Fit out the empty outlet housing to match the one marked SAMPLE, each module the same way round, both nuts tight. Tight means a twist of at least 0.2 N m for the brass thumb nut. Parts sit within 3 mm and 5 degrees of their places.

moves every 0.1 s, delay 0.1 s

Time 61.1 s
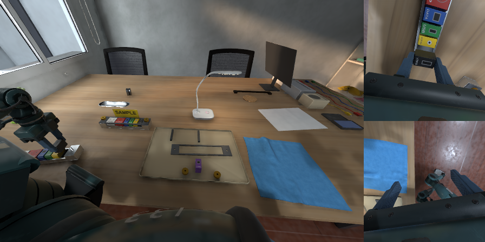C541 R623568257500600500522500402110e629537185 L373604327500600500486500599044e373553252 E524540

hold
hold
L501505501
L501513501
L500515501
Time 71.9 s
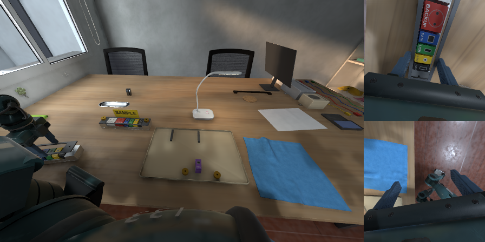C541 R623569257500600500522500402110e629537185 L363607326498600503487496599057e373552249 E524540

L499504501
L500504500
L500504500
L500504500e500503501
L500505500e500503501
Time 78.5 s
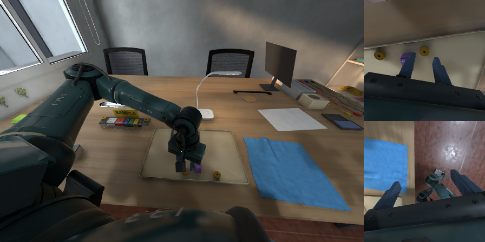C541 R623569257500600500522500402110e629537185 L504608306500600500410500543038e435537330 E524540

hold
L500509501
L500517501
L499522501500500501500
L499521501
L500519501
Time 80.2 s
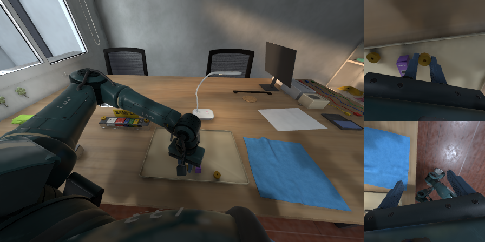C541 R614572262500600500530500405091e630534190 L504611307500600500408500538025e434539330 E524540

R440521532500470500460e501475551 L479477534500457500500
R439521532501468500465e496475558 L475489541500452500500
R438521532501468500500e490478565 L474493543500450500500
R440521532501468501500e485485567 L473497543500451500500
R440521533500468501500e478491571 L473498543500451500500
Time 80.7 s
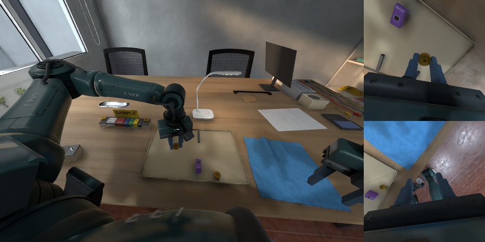C541 R583583278501600500574499433046e629522218 L494599324500600500406500466025e419534325 E524540

R440521533500468501500e472496570 L474499543501451500500
R439521533501468500500 L474500543501452500500
R440523532501471500500 L477500538501461500500
R442525531501475501500 L480500532500471500500
R452528526501484501500e462515545 L486500523500484500500
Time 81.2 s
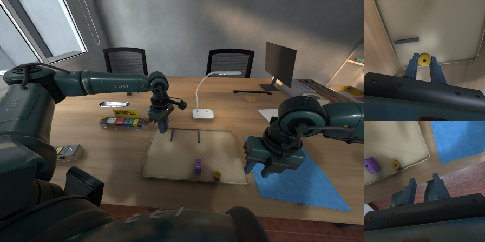C541 R552594294501600499598499482038e613521254 L480599346501600500463500407025e410535320 E524540

R463529521501492501500e467514534 L490500515
R479525513501497500500e480512520 L495499507501499501500
R491518506
R498510502 L501500500
hold
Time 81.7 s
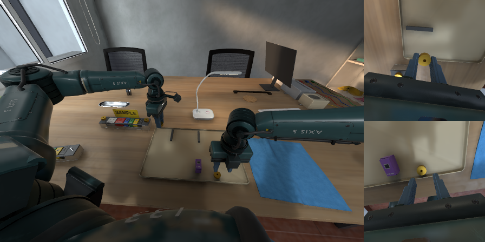C541 R535607302500600500600500498038e599527270 L476599354500600500477500403025e409536319 E524540

hold
hold
R498509502
R496518503
R496523503
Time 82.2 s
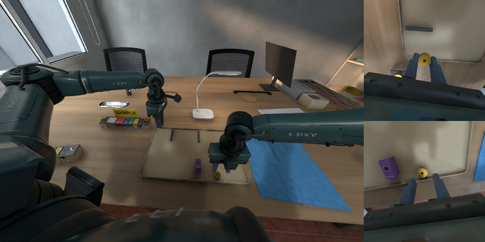C541 R535610303500600500600500498038e599529270 L476599354500600501477501403025e409536320 E524540

R497522502
R499520501
R500516500500500500462
R500509500
hold
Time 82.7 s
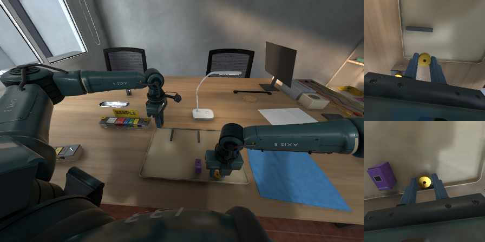C541 R534620303500600500600500498029e596535273 L476599354500600501477500403025e409536319 E524540

hold
R500501500
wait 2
R500488500 L508500497500502500500
R501474501 L516500493500505500500
R503459508500499500500 L520499491500507500500
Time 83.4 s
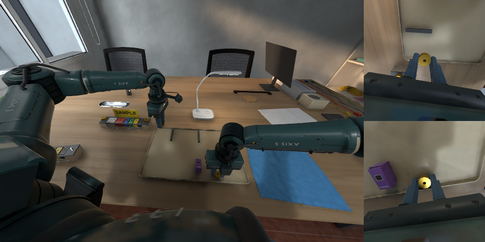C541 R534617303500600500600500498026e597535273 L478599353500600500475500403025e410536320 E524540

R506452517500498500500 L519499492500507500500e514494507
R514460535500497500500 L516500493500506499500
R521475549500497500500 L513500495500504499500
R521490549500497500500 L507500497
R516496540
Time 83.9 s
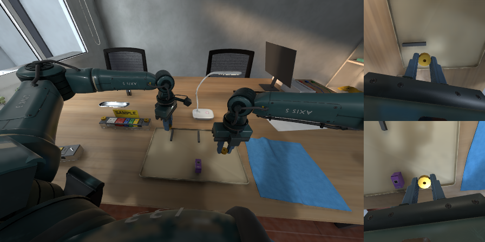C541 R540599319500600500600500502026e597528271 L486599349501600501465501406025e415534323 E524540

R511499528
R508500519501499500500
R504501509
Re498498501
hold
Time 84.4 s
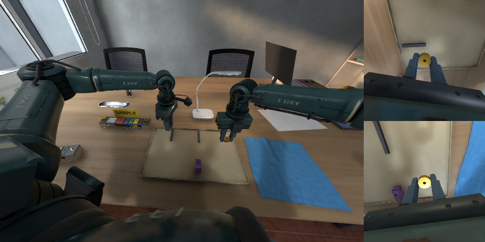C541 R545599330499600500600501504026e594530274 L486599349501600500466501406025e416534323 E524540

hold
R500500500
B500502501
B499504503
B497508505
L500500500 B496511506
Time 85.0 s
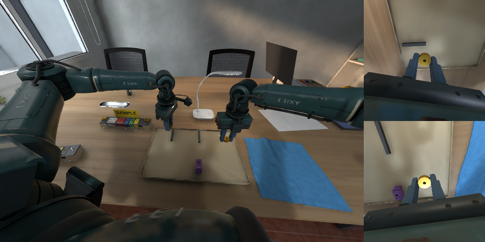C541 R545599330499600501600501504026e593530274 L486599349501600500466501406025e416534323 E524540

B496514508
B495517510
B494520512
B493523514
B492525516
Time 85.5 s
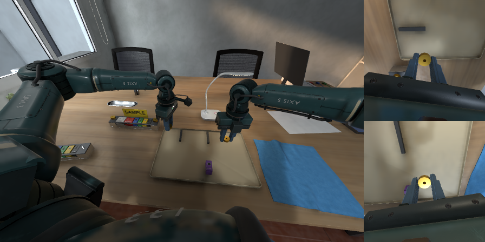C541 R545599330499600501600500504026e593530274 L486599349501600500466501406025e416534323 E524540

B491527517
B491530518
B490533519
B489534521
B489535522
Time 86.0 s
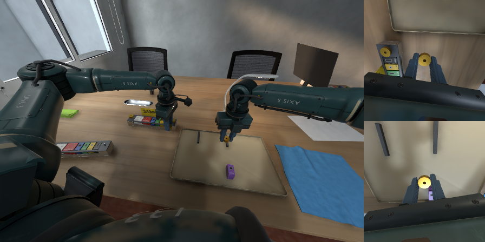C541 R545599330499600501600500504026e593530274 L486599349501600500466501406025e416534323 E524540

B488537523
B488539523
B487540524
B487540524
B487540524
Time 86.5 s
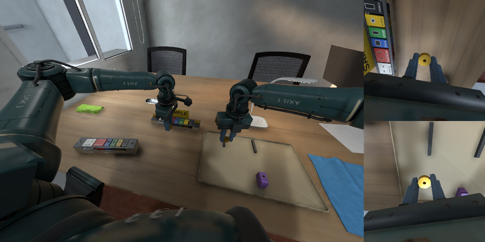C541 R545599330500600500600500504026e594530274 L486599349501600500466501406025e416534323 E524540

B487541525
B487541525
B487541525
B487540524
B488539523
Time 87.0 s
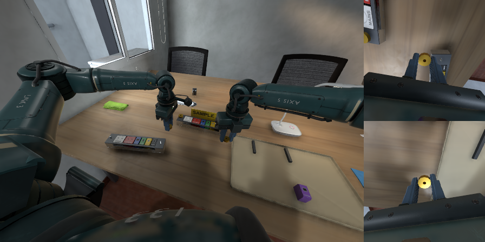C541 R545599330500600500600500504026e593530274 L486599349501600500466501406025e416534323 E524540

B488538523
B489537523
B489535522
B489533520
B490531519
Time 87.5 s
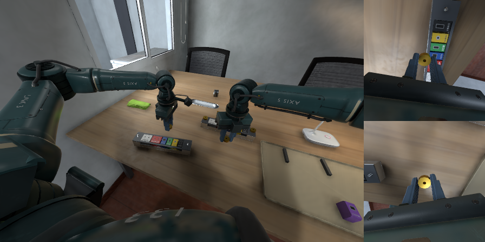C541 R545599330500600500600500504026e593530274 L486599349501600500466501406025e416534323 E524540

L500499500500500501500 B491529518
L500500500 B492527516
B492525514
B493522513
B494518512
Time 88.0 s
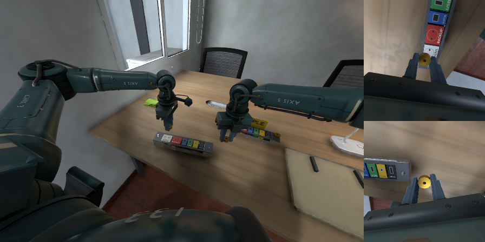C541 R545599330500600500600500504026e594530274 L486599349500600500466500406025e416534323 E524540

B496515510
B496513507
B497510505
B498507504
hold
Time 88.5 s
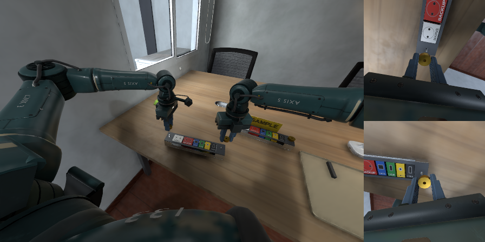C541 R545599330500600500600500504026e594530274 L487599349500600500466500406025e416534323 E524540

hold
hold
hold
hold
R499505501 L503505498500501500500
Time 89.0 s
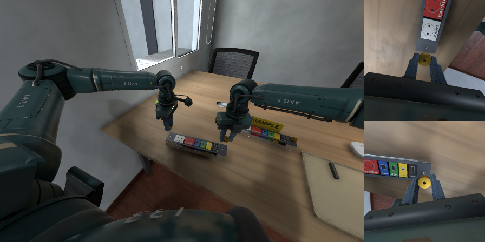C541 R545599330500600501600500504026e594530274 L486599349500600500466500406025e416534323 E524540

R499510501500499500500 L507510495500502500500
R499513501 L509514494
R499512501500499499500 L509512494500502500500
L505507496
hold
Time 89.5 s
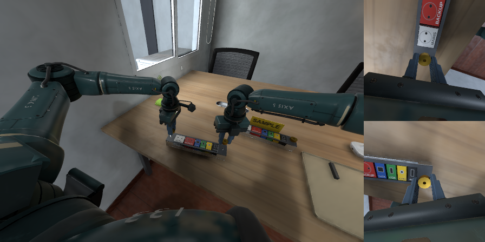C541 R544604331500600500600500505026e593532275 L490604347500600500463500407025e419536325 E524540

R500500500
L500500500
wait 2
R500502498 L497502501
R500505495 L495505502
R500506495 L494506502
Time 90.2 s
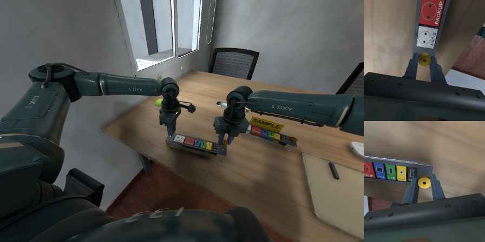C541 R544605330500600501600500505026e593533275 L489605347500600500463500407025e419536325 E524540

R500505496 L495506502
R500505497 L497505501
R500504498 L499504501
R501503500 L500503500
R501503500 L500503500
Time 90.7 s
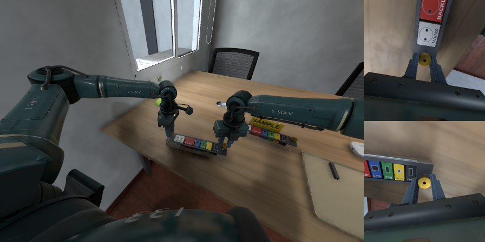C541 R544608329500600500600500505026e594534275 L488608348500600500463500407025e417538324 E524540

R500503500 L500503500
R500503500 L500503500
R500503500 L500503500
R500503500 L500503500
hold
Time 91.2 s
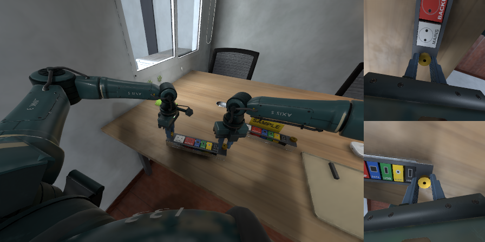C541 R544609329500600501600500505026e594534275 L488609347500600500463500407025e418538324 E524540

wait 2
R500502500
R500501501
hold
R500501501
hold
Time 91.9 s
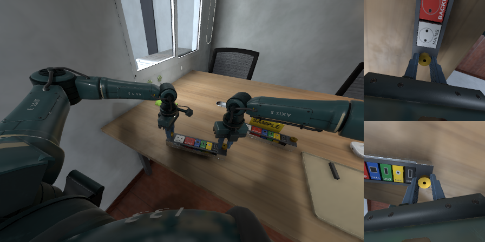C541 R544609329500600500600500505026e593534275 L488610347500600500463500407025e418538324 E524540

hold
R499500500
R499500499
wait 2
R500500498
hold
R501500499
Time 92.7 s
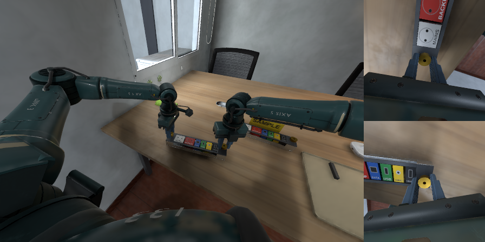C541 R544609329500600501600500505026e594534275 L488610347500600500463500407025e418538324 E524540

R502500500499500500500
hold
hold
R501500501
hold
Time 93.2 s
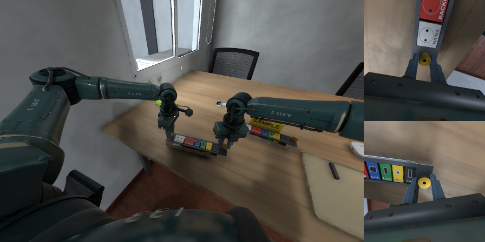C541 R544609329500600500600500505026e594535275 L488610347500600500463500407025e418538324 E524540

R501499502
R500500501
hold
R499501499
hold
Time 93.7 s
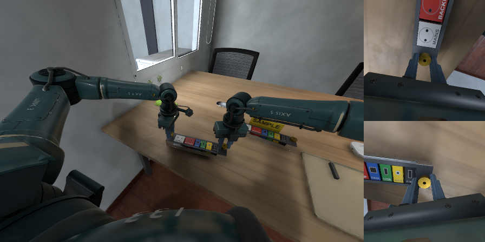C541 R544609329500600500600500505026e593535275 L488610347500600500463500407025e418538324 E524540

R500501499
R500501500
R500501500
hold
hold
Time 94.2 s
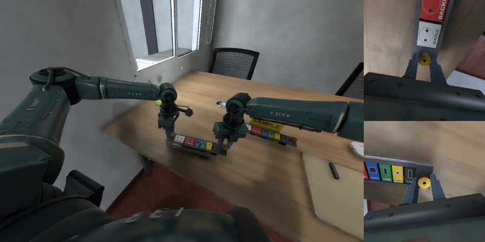C541 R544610329500600500600500505026e593535275 L488610347500600500463500407025e418538324 E524540

R500501500 L500501500
R500503500 L500502500
R500503500 L500503500
R500503500 L500503500
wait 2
R500502500500525500500 L500502500499525500500
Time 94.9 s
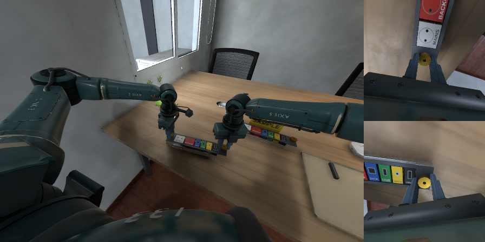C541 R544610329500600500600500505026e593536275 L488610348500600500463500407024e418539325 E524540

R500502500500550500500 L500502500499550500500
R500502500500561500500e498493500 L500502500499561500500e501499500
R500501500500563500500 L500502500499563500500
R500501500500564500500 L500502500499564500500
R499501500501564500500 L500502500499564500500
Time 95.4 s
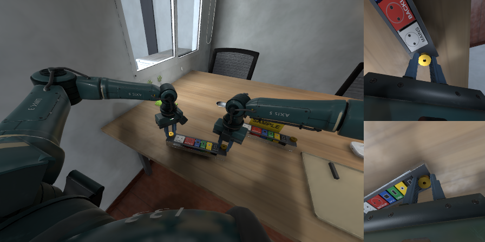C541 R544610329500600500575499434026e592533275 L488610348500600500409500460024e418539325 E524540

R499501500501562500500e497492500 L500502500499563500500e501499501
R499501500500562501500 L500502499499563500500
R499501500500563501500 L500502499499563500500
R499501500501563500500 L500501499499563501500
R499501501501562500500e495490501 L499501499499562501500e501499499
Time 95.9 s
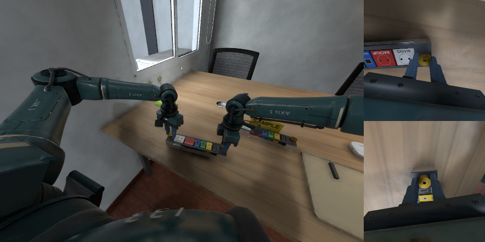C541 R544611329500600499471499404026e591530275 L488610348501600500425500566024e418539325 E524540

R499501501500562501500 L499501499499563500500
R499500501500562501500 L499501499499563500500
R499500501500563500500 L499501499499563501500
R499500501500562500500e492488501 L499501499499562501500e501499500
R499500501501562500500 L499501500499562501500
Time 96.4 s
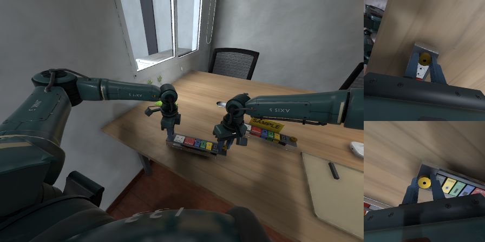C541 R544611328500600499401500484026e589526276 L488610347501600501527499596024e418540325 E524540

R499500501500563500500 L499501500499562501500
R499500501500562500500 L499501500499562501500
R499500501500562500500 L499500500499563501500e500499500
R499500501500562500500 L499500500499563501500
R500500501500563500500e495494500 L499500500499562501500
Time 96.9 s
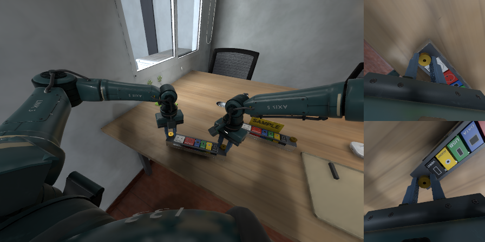C541 R544611329500600500443500582026e585520276 L488610347500600500598499517024e417540324 E524540

R500499501501558500500 L499500500499558501500
R500499500501537500500 L500500500499537501500
R500499500500515500500 L500500500499515501500
hold
L500500500500500500500
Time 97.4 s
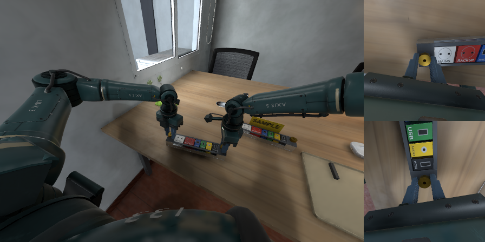C541 R544611329500600500517500598026e582517276 L488611347500600500582500443024e418540324 E524540

R500500500500500500510 L500500500500500499511
R500499500500500500509
L500500500500500500500
R500500500
R500501500500496501500 L500500500500496500500
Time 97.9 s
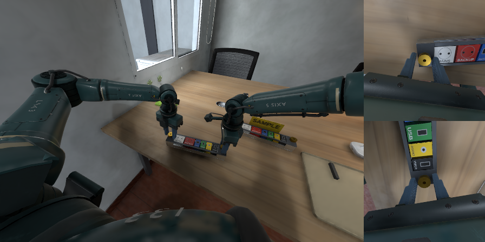C541 R544611329500600500518500598035e582517276 L488611347500600500582500443035e417540324 E524540

R500501500500476500500 L500500500500476500500e501496500
R500500499500454500500 L501500500501455500500
R500500499500443500500 L501500500501443500500
R501500500500440500500 L501500500500440500500
R501501500500441499500 L500500501500441500500
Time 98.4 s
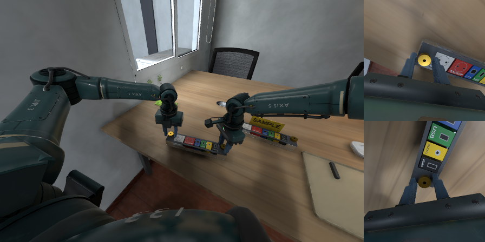C541 R544610329500600500464500593035e585520276 L488610347500600500600500493035e418539324 E524540

R500500500500441499500 L501500501500441500500e503497501
R500500500500441500500 L500500500501441501500
R500500500500440500500 L500500500501440501500
R501501500500440500500e505507500 L500500500501440500500
R500500500500440500500 L500500501501439500500
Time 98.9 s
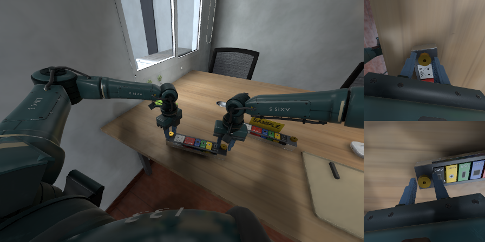C541 R544610329500600500401500514035e589526276 L488610347499600500555500584035e418538325 E524540

R500500500500440500500 L500500501501440500500
R500500500500440500500 L500501501500440500500
R500500500500440500500 L499500500500440500500
R500500500500441500500 L499500500501441500500e498498499
R500501500500440500500 L500500500501440500500
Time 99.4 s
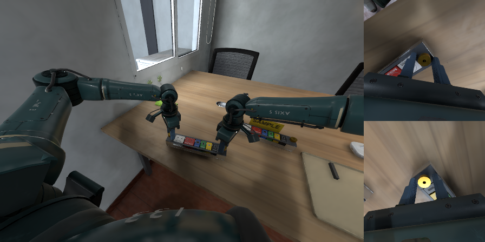C541 R544611329500600500440500420035e591531275 L488611347500600499452501588035e418540325 E524540

R500500500500441500500e501503500 L500500500501441500500
R500500501500440500500 L500500500500440500500
R500500500500441500500 L500500500500440500500
R500501500500440500500 L500500500500440500500
R500500500500440500500 L500500500501441501500e500497500
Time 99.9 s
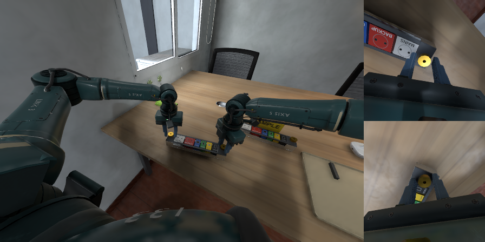C541 R544611329500600500542500409035e593534275 L488610347500600500400500500035e418539324 E524540

R500500500500441499500 L500500499501441501500
R500500500500445499486 L500500500500444500486
R500500500500464500500 L500500500500463500500
R500500500500486500500
hold
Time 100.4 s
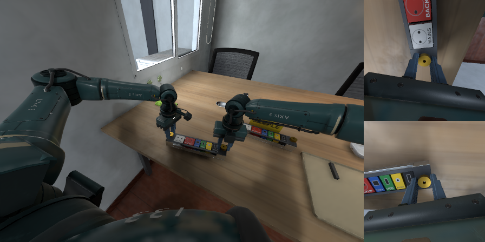C541 R544611329500600500598500480027e594536275 L488611347500600500442500419025e418539324 E524540

R500500500500504500500 L500500500500504500500
R500500500500524500493 L500500500500524500495
R500500500500545500500e498494500 L500500499499546500500e502498501
R500500500500557500504 L500500499499557500500
R500500500500560500500 L500500499499559500500
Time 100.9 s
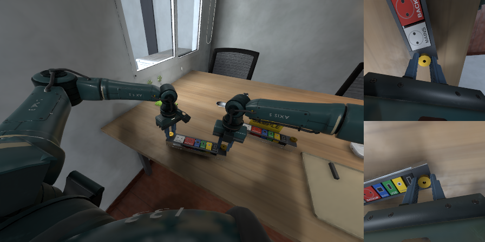C541 R544611329500600500588500452026e593536275 L488610347500600500420500440025e418539325 E524540

R500500500500560500500 L500500500499560500500
R500500500501560500500e498492500 L500500500499560500500e500499500
R500499500501559500500 L500500500499559500500
R500499500500559501500 L500500500499560499500
R500499500500560501500 L500500500499560499500
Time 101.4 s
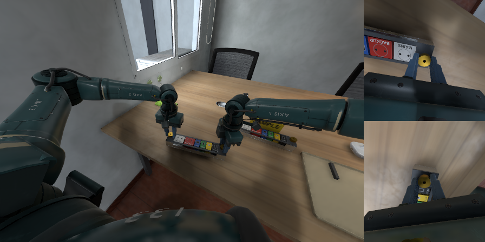C541 R544611329501600500501500400026e592533275 L488611347500600500409500541025e418539325 E524540

R500499500500559500500e496491500 L500500500500559499500e500498500
R500499500500560500500 L500500500500560500500
R500499500500560500500 L500500500499560500500
R500499500500560500500 L500500500499560500500
R500499500500559500500 L500500500499559500500
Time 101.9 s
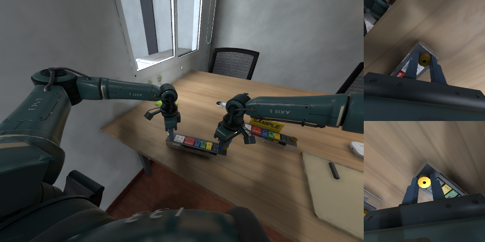C541 R544611329500600500412500452026e591529275 L488610347500600500493500600025e418539325 E524540

R500499500500559500500e494489501 L500500500499559500500e501498499
R500499500500560500500 L500500500499560500500
R500499500500559500500 L500500500499559500500
R500499500500560500500 L500500500499560500500
R500499500500560500500 L500500500499560500500e500499500
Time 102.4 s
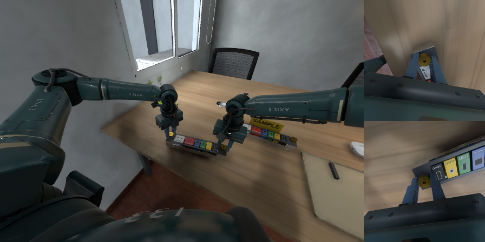C541 R544611329500600500416500554026e588524276 L488611347500600500584500554025e418539325 E524540

R499499500500560501500 L500500500499560500500
R499499500500560501500 L500500500499560500500
R499499500500555500500e489487500 L500500500499556500500
R500499500500536500500 L500500500500536500500
R500499500500514500500 L500500500500514500500
